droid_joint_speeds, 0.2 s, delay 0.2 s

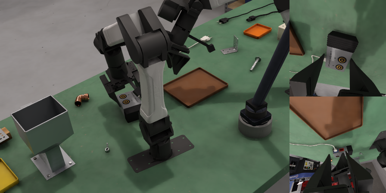R joints 57 26 79 45 74 -24, 296 113 108, 4 56 -83, -100 9 1, 45. L joints -3 -5 125 51 81 -7, 296 290 50, 16 -15 -97, 9 99 -14, 75. Camera -705 630 828, 75 -30 -59, -44 -89 -11

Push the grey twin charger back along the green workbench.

[0.00, 0.00, 0.00, 0.00, 0.00, 0.00, 0.40, 0.24, 0.01, 0.14, -0.22, 0.38, 0.19, 0.00]
